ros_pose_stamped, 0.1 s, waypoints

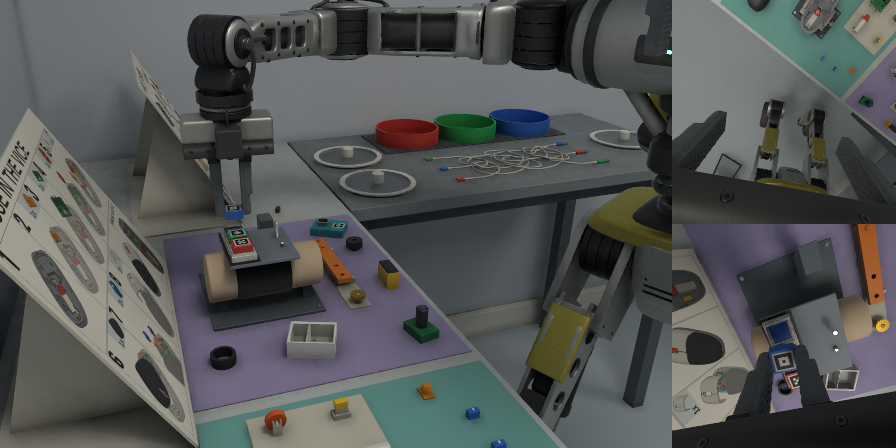R 488 -386 148, 0 0 -100, -86 50 0, 23. L 382 130 391, 0 0 -100, 0 -100 0, 110. Base. Camera 888 267 454, -61 -68 -41, -74 67 -1
right_pose: {position: {x: 0.4878, y: -0.3860, z: 0.1478}, orientation: {x: 0.499, y: -0.867, z: 0.002, w: 0.001}}
right_gripper: {position: 0.0229}
left_pose: {position: {x: 0.3820, y: 0.1304, z: 0.3908}, orientation: {x: 1.000, y: 0.001, z: 0.000, w: 0.000}}
left_gripper: {position: 0.1100}
base: {forward: 0.0000, left: 0.0000, turn_left: 0.000}

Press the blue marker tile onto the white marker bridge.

right_pose: {position: {x: 0.4820, y: -0.3939, z: 0.1393}, orientation: {x: 0.534, y: -0.845, z: 0.002, w: 0.001}}
right_gripper: {position: 0.0000}
left_pose: {position: {x: 0.3816, y: 0.1308, z: 0.3916}, orientation: {x: 1.000, y: 0.001, z: 0.000, w: 0.000}}
base: {forward: -0.0005, left: 0.0001, turn_left: 0.000}
